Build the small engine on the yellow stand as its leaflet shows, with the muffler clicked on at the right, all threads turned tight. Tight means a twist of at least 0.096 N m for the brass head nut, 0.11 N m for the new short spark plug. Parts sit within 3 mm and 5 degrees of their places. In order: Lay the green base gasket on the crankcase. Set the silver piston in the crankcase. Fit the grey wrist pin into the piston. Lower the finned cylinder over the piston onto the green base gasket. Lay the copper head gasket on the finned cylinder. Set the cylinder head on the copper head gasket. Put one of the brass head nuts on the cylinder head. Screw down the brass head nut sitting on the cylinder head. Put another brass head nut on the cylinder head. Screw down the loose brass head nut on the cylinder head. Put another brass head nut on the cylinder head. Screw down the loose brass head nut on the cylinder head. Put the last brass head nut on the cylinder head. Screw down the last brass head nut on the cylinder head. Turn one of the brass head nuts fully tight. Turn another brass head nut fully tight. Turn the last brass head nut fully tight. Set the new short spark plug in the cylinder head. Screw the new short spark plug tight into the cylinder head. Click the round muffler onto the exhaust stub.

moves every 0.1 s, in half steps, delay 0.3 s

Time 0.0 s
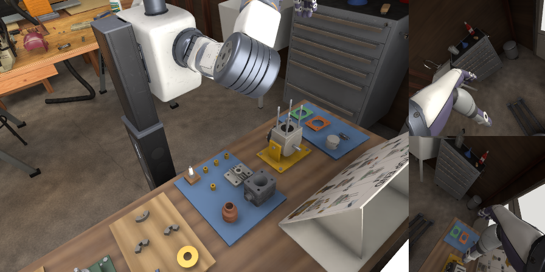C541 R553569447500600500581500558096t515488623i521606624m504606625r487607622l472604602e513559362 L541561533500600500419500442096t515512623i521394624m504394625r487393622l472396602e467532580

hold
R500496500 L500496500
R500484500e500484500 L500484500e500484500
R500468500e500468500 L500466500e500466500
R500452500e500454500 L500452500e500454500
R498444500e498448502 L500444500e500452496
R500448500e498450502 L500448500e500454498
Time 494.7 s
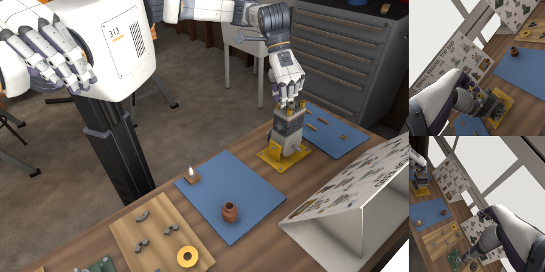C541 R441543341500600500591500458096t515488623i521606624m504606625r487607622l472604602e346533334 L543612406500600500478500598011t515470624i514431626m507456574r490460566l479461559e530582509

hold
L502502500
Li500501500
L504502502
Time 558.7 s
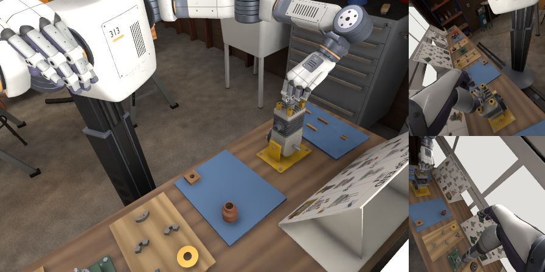C541 R440543341500600500591500458096t515488623i521606624m504606625r487607622l472604602e346533334 L551609405488598517581500559009t518470624i516438625m506455562r490457556l478458550e531563473

L498496506498392500500e499474626
L498496502500394500500t500501500m500501502r500501501l500501501
L498498502500406500500t499502500i500499500m500501505r500501502l501503503e488446574
L498500502498418500500t498502500m500501504r500502506l500501504
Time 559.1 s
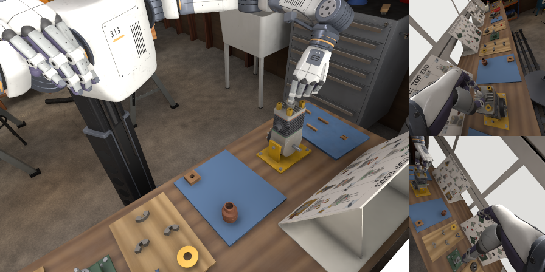C541 R440543342500600500591500458096t515488623i521606624m504606625r487607622l472604602e346534334 L551608406480598506528499596012t517471624i516434625m506455562r490457556l478458550e534560500

L498500502498424500500i499498500m500501507r500501504l500500505
L498500502498428502500m500500504r500503504l501501505e488438512
L498500502500432502500m500499504r500501505l500500503e492452498
L496500500502430500500m500500502l500500502e500490492
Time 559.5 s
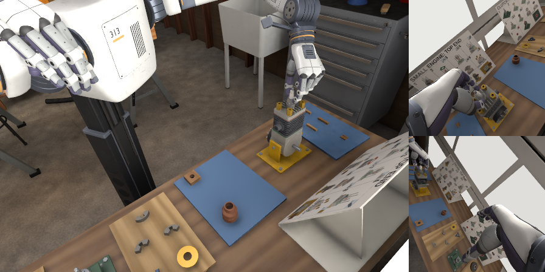C541 R440543341500600500591500458096t515488623i521606624m504606625r487607622l472604602e346534334 L551608406481598493464500593013t516473624i516433625m506456567r490459560l478460554e531549511

L498500500502422500500m500501503r500499503l500500502e508528486
L500500500500408500500m500500502l501500501
L500500502498398498500m500500502l501501501
L496500498500394498500
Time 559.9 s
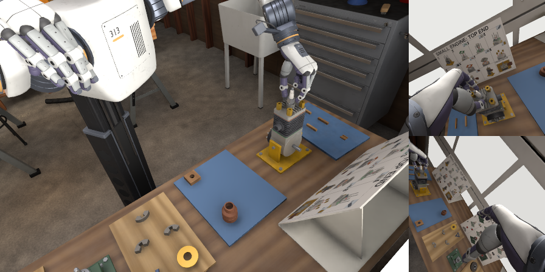C541 R440543341500600500591500458096t515488623i521606624m504606625r487607622l472604602e346534334 L550608406486598485425499566014t516473624i515432625m506457572r490460565l478460558e531546510

L496502498500390500500e505496396
L496506496502388500500e497490384
L496508498502410500500e493490402
L498504500502454500500e493492446
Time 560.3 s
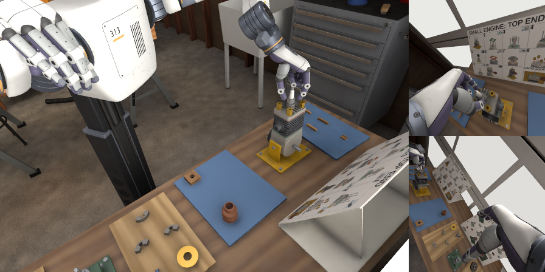C541 R440543342500600500591500458096t515488623i521606624m504606625r487607622l472604602e346533334 L550608406501598479400499491014t516473624i515432625m506457574r490460566l479461560e532546496

L500502502502486500500
hold
hold
hold
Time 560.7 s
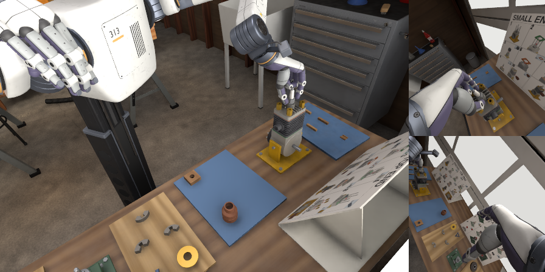C541 R440543341500600500591500458096t515488623i521606624m504606625r487607622l472604602e346534334 L550609406510598482412500453014t516473624i515432625m506457574r490460566l479461560e532545483

Lt499496500i500504500
L500502498500502500500
Lt499496500i500504500
L500502502500504500500t500496500i500505500
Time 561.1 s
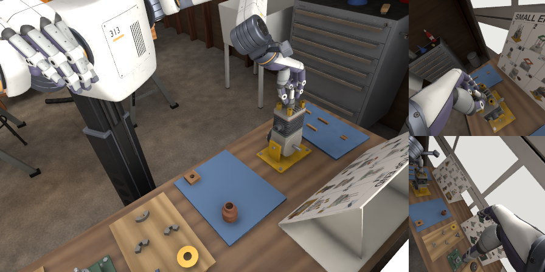C541 R440543341500600500591500458096t515488623i521606624m504606625r487607622l472604602e346534334 L550609406510598482412500453012t515472624i515433625m506457574r490460566l479461560e532545483

L500500502500506500500
L500500500500514500500t501500500i500501500
L502500500500548500500t500495498i501506498m500499499r500500499l500500499
L504502500500584502500t501489496i502512496m500500497r500500497l500500497e504498584
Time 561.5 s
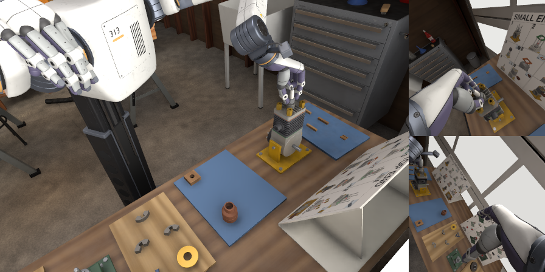C541 R440543342500600500591500458096t515488623i521606624m504606625r487607622l472604602e346534334 L550609406510598482411500455007t515469624i515436626m506457574r490460566l479461560e532545484

L504500502500604502500t501487496i503515495
L504500502498608500500i502513496m500500497r500500497l501500497e495508600
L504500500498600500500m500500497r500500497
L504498498498590500500m500500497l501499498e492502558
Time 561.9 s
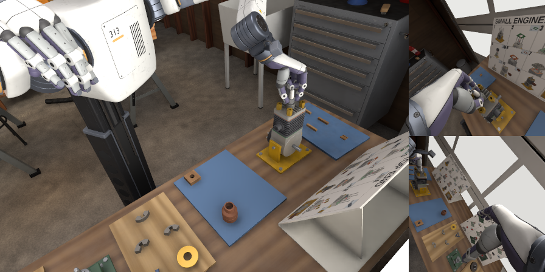C541 R440543341500600500591500458096t515488623i521606624m504606625r487607622l472604602e346534334 L550610406499598480400499504005t515468624i516438625m506457572r490460563l479461557e532545498

Re496494506 L504500498500582500500t500487496m500500497r500500497l500500498
L504498498498576500500
L504498498498572500500m500500497r500500497l500500498
L504500498498570502500e504524500
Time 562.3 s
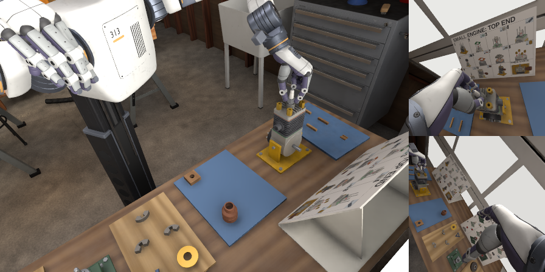C541 R440543341500600500591500458096t515488623i521606624m504606625r487607622l472604602e346533334 L550610406487598485423499564005t516468624i515438625m506456568r491460560l479460554e531546510

L504500496500572500500m500500497r499499498l500499498
L504500496500572500500
L504498496500578500500
L504500494500588502500m500499499r500498499l500499499
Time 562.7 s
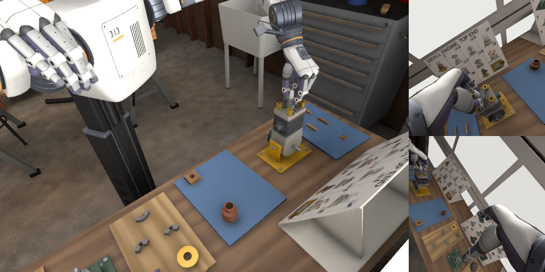C541 R440543342500600500591500458096t515488623i521606624m504606625r487607622l472604602e346533334 L550610406481598491458500591005t516468624i515438625m507456565r491460558l479460553e532551511

L502500494500600502500e511538404
L500500494500606502500
L498500494500612500500e496510362
L498500494502612500500
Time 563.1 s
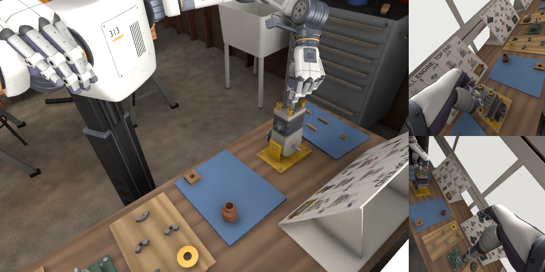C541 R440543342500600500591500458096t515488623i521606624m504606625r487607622l472604602e346533334 L551610406480598505523500597006t517468624i515439625m507455563r490458556l478459551e534561499

L498498494502598502500t497487496l500499500
L498498496502558502500
hold
hold
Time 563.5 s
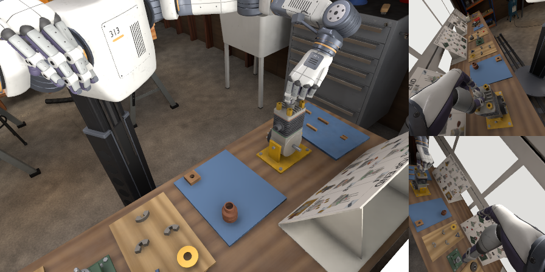C541 R440543342500600500591500458096t515488623i521606624m504606625r487607622l472604602e346533334 L551610405489598517583500556006t517468624i515438625m507455563r490458556l478458551e531563472

hold
L500498496502498500500t498492498i501508498
L500496496502486500500t500498500i500502500
L502494498502452500500t501502500i500499500e518494565
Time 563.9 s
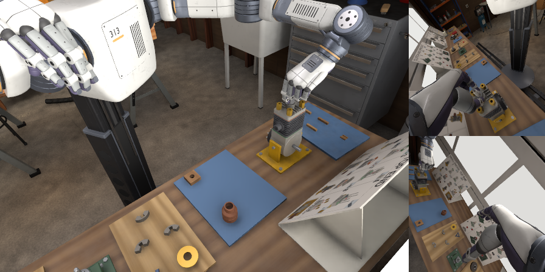C541 R440543342500600500591500458096t515488623i521606624m504606625r487607622l472604602e346533334 L551610406490598518588500548006t516467624i515438625m507455563r490457556l478458551e530563468

L502494500502414500500t501503500i500496500
L502492506500394502500t500503500e522494641
L500492508498390502500t500502500e510486638
L500494506500390500500e499472624
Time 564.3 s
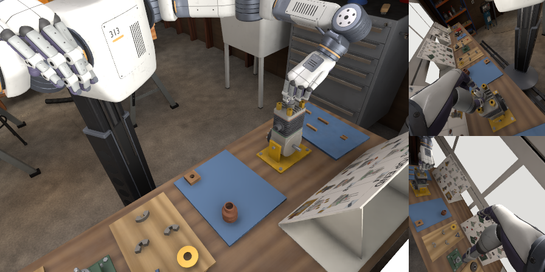C541 R440543341500600500591500458096t515488623i521606624m504606625r487607622l472604602e346533334 L551609405487598516575499566009t517470625i515437625m507455563r490457556l478458551e533562480

L496498502500396500500m500501503r500501502l500501502
L496498500498408500500t499501500i500499500m500501507r500503503l500501503e488446572
L498500502498420500500m500502505r500502506l501502505
L500500502498426500500m500500506r500501504l501501503e485428524
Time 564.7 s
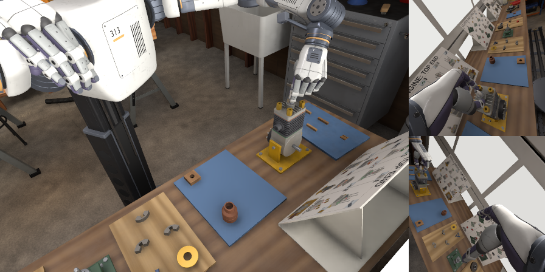C541 R440543342500600500591500458096t515488623i521606624m504606625r487607622l472604602e346533334 L551608406479598501500499600012t517472624i515434625m507456564r490458557l478458551e533557504

L498500502500430500500t499501500m500500505r500500503l501502503
L498498502500432500500m500499504r500500502l501502503
L496500502500432500500r500500502e496480494
L498502500500426500500m499500501r500500502l500500502e506520492
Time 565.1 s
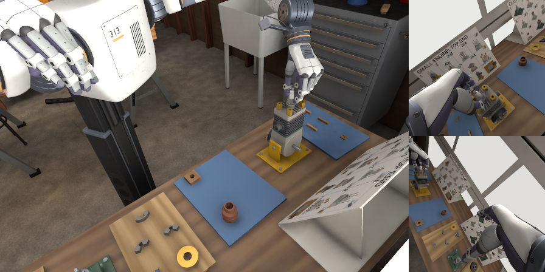C541 R440543342500600500591500458096t515488623i521606624m504606625r487607622l472604602e346533334 L551608406482598491454500589013t516473625i515433625m507457571r490460562l478460556e530543511

L500502500500414500500r500500502e513532474
L500498500500402500500
L498498500500392500500e506488416
L496500498500390500500
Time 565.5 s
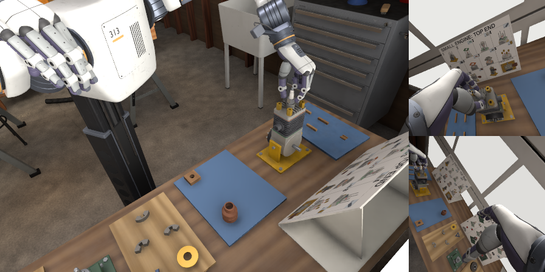C541 R440543341500600500591500458096t515488623i521606624m504606625r487607622l472604602e346533334 L550608406488598483417500556014t515474624i515433625m506457574r490460565l479462559e531543508

L496504496502390498500
L496508496502404498500e495502398
L498508500502446500500
hold
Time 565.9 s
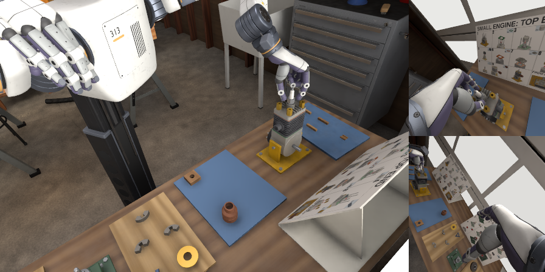C541 R440543341500600500591500458096t515488623i521606624m504606625r487607622l472604602e346533334 L550608406505598479403500475014t515474624i515433625m506457574r490460565l479461559e532542490

L500500504
hold
hold
L500502496t500496500i500503500
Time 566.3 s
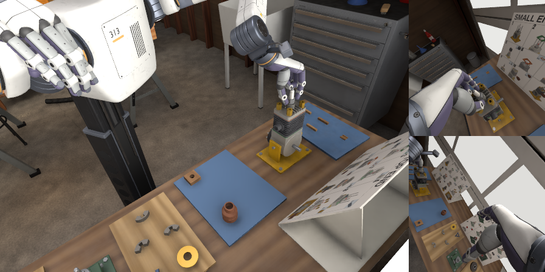C541 R440543341500600500591500458096t515488623i521606624m504606625r487607622l472604602e346533334 L550609406510598482412500453014t515474624i515433625m506457574r490460565l479461559e531543483

L500504498t500495500i500505500
L500504500500502500500t500495500i500505500
Lt500495500i500501500
L500500500500506500500t500495500
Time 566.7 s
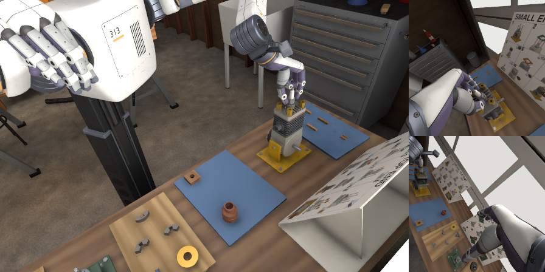C541 R440543341500600500591500458096t515488623i521606624m504606625r487607622l472604602e346533334 L550609405510598482412500453010t515471625i516435626m506457574r490460565l479461559e531543482

L500500500500516500500t500498499i500504499
L504500500500548500500t500494497i501511497m500500499r500499499l500499499
L506500502500584500500t500489496i502516495m501500497r500500497l501500497e504496584
L504500502500604500500t501487496i503516495l501499497
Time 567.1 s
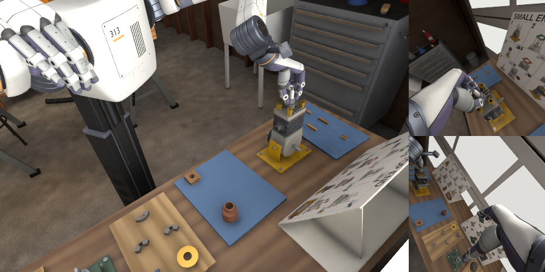C541 R440543342500600500591500458096t515488623i521606624m504606625r487607622l472604602e346533334 L550610406509598481410500456006t516468625i516435626m506457574r490460565l479461559e531543484

L504500502500608500500i502514496m500500497r500500497
L504500500498600502500t501486496i502513496m500500497r500500497l500500498e496514584
L504500498498592502500m500500497l500500498e492500558
L504500498500584500500m500500497r500500497l500500498
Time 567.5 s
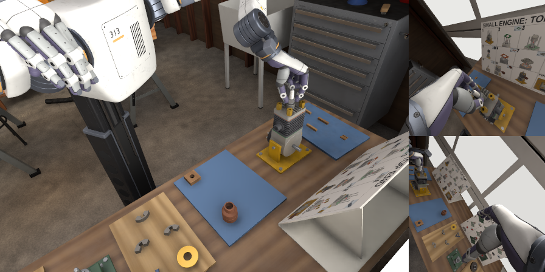C541 R440543342500600500591500458096t515488623i521606624m504606625r487607622l472604602e346533334 L550610406495598481403500523005t516468624i516439625m507457571r490460562l479460556e532544502

L504500498498576500500
L504500498498570502500m500500497r500499497l500499498
L504498498498568502500
L504498496500572500500e510562488
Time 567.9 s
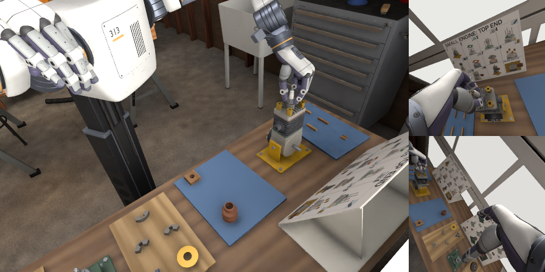C541 R440543341500600500591500458096t515488623i521606624m504606625r487607622l472604602e346533334 L550610406485598487433499574005t516468624i516439625m507457567r490460559l479460554e531545511

L504500496500576500500m500499498r499499499l500499499
L504500496500584502500
L502500494500594502500
L502500494500602502500t499486496m500499499r500498499
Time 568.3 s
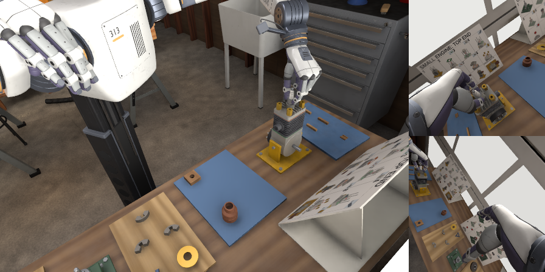C541 R440543342500600500591500458096t515488623i521606624m504606625r487607622l472604602e346533334 L551610406481598495471499596005t516468624i516439625m507457565r490459557l479459552e532556509

L500500494500608502500e501518378
L500500494500610502500
L498500494500610502500
L498498494502590502500t497486495l500500499
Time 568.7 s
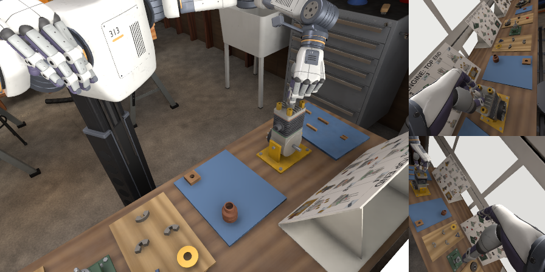C541 R440543342500600500591500458096t515488623i521606624m504606625r487607622l472604602e346533334 L551610406481598508536499593006t517468624i516439625m507455563r490457556l478458551e534564491

L498498496502552502500
hold
hold
hold
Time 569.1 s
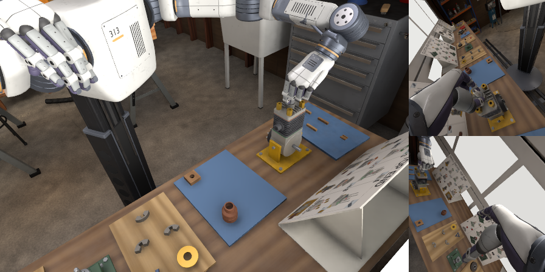C541 R440543342500600500591500458096t515488623i521606624m504606625r487607622l472604602e346533334 L551610405490598518587500550006t518468624i516439625m507455563r490457556l478458551e530564468

L500498496502496500500t499493498i501508498
L500496496502486500500t501500500i500501500
L502494498502452500500t501502500i500498500e516494566
L504494500500414500500t500504500i500496500
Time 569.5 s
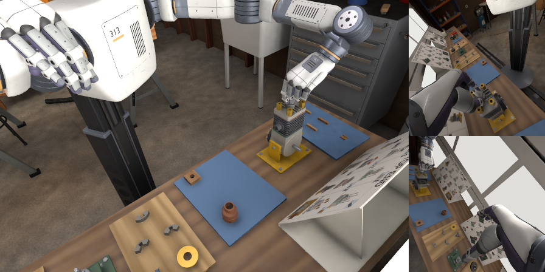C541 R440543342500600500591500458096t515488623i521606624m504606625r487607622l472604602e346533334 L551610406490598518588500547006t516467624i516438625m507455563r490457556l478459551e530564468

L502492506500392500500t500503500i500495500e522492645
L500492508500390502500e510488638
L498494506498392502500t499501500m500501503r500501502l500501501e499476624
L498498502498394500500m500501507r500500504l500501503
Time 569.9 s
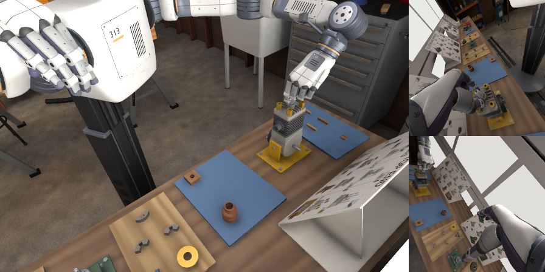C541 R440543341500600500591500458096t515488623i521606624m504606625r487607622l472604602e346533334 L551609405483598512554499584012t517472624i516434626m507455563r490457556l478459551e534563487

L496498500498404500500t498501500i499500500m500502507r500501504l501503504e488446578
L496498500498418500500m499500506r500503504l501501505
L498498502500426500500m499500505r500503504
L498500502500426502500m500500502r500502504l501500503
